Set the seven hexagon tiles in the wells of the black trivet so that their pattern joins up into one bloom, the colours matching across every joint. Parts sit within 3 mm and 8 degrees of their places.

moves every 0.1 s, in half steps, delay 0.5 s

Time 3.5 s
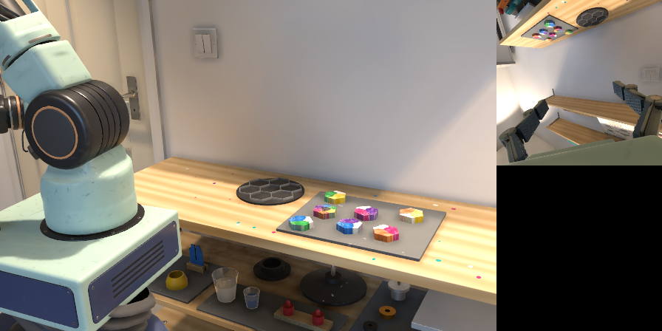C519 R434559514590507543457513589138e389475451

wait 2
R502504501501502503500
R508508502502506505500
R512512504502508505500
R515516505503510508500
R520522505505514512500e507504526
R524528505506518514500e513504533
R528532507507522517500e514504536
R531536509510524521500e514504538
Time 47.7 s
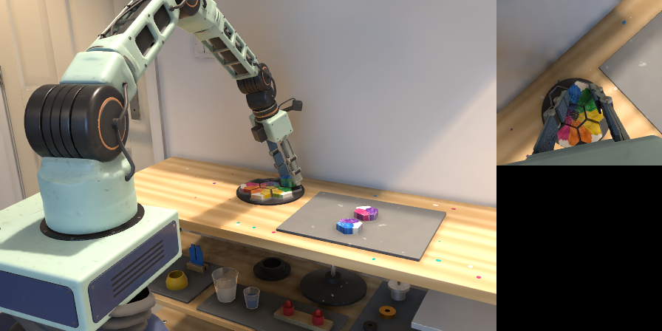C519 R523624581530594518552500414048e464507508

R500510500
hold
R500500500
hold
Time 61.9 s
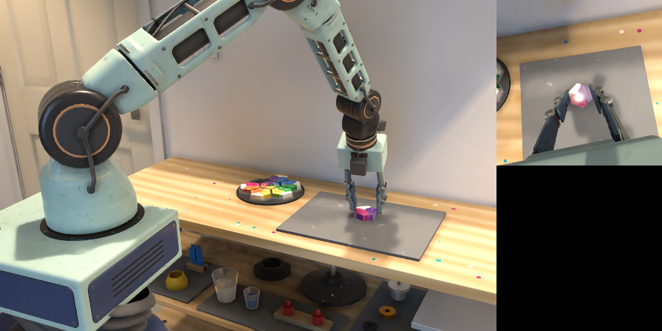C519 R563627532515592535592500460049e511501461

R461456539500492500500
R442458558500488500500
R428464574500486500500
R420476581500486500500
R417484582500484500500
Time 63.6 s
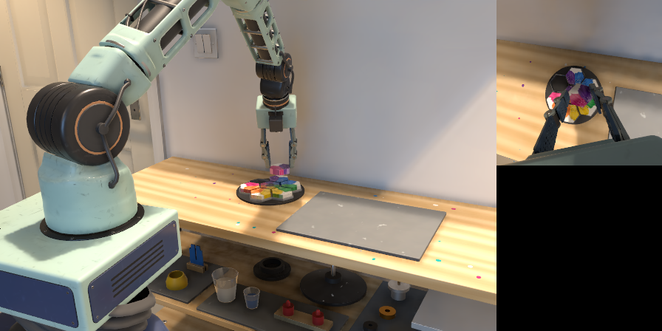C519 R515615581504592538599500490048e488497488

R496514504502498501500
hold
R501500498500500500500
hold
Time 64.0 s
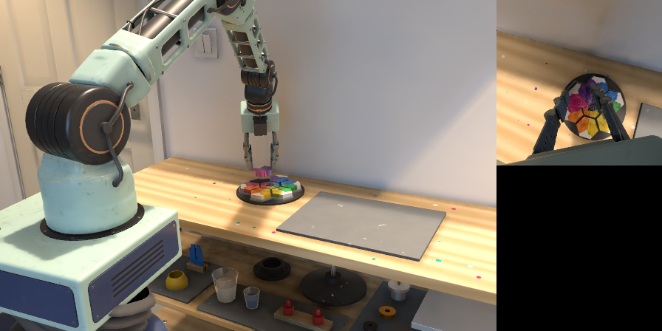C519 R504620591500592538600500500048e485504495

hold
R500504500
R500508500
R499510502
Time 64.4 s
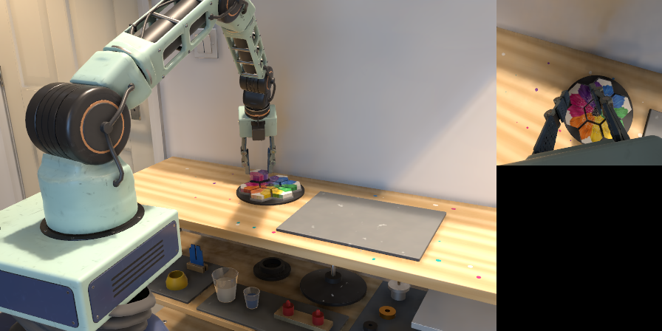C519 R503623593499592539600500502048e486507496

R500510500
R500510500
R500508500
R500508500
R500508500
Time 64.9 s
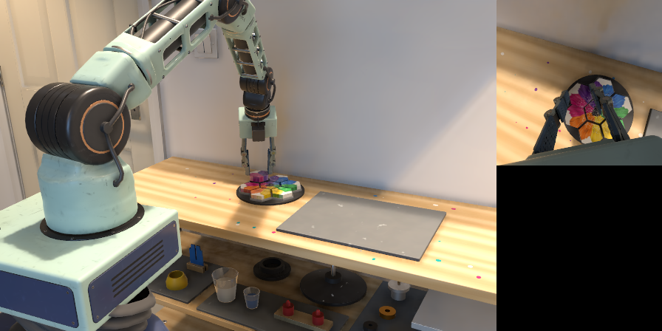C519 R503624593499592539600500502048e486507497

R500506500
hold
hold
R500502500500500500515
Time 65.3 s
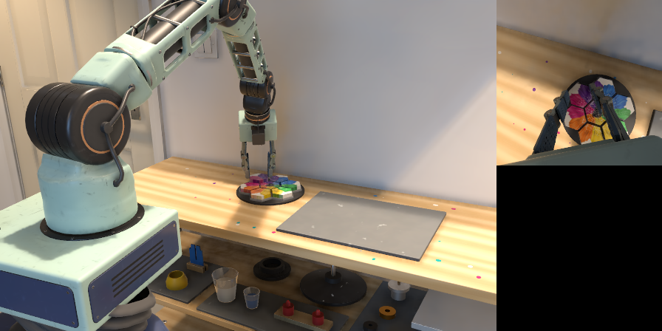C519 R503626593499592539600500502048e486508497

hold
hold
hold
R500494500
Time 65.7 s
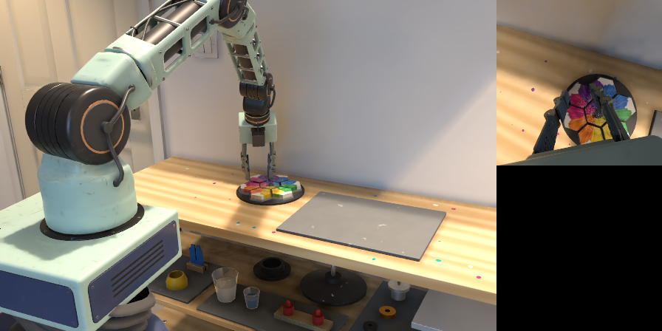C519 R503627593499592539600500502048e486509498

R499480497
R497464492
R493448483
R488440470
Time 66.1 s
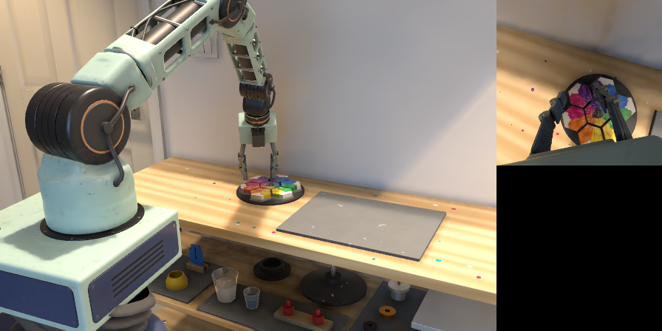C519 R503627593499592539600500502064e486509498

R485440459
R483446458
R486456466
R489468477
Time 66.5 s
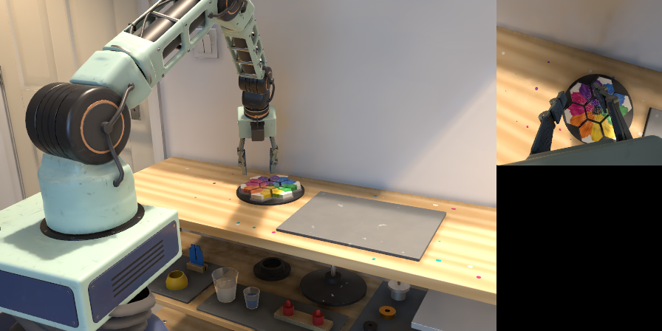C519 R502621592499592539600500502064e485506496

R495484488
hold
hold
hold
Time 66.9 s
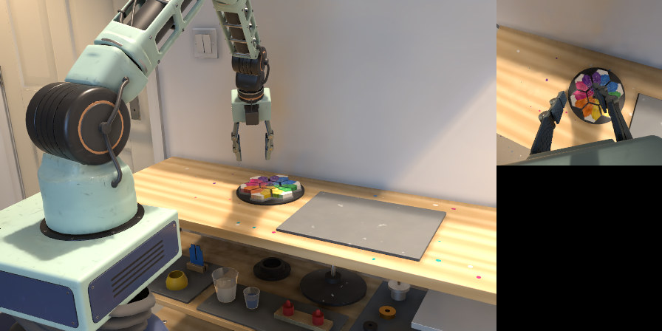C519 R499609583500592539600500502064e483493488

hold
hold
hold
hold
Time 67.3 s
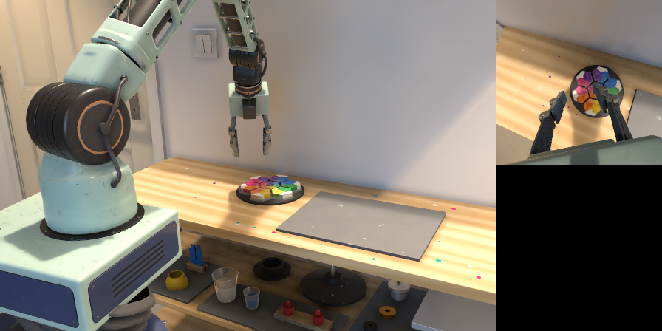C519 R498606581499592539600500502064e481489485

hold
hold
hold
hold
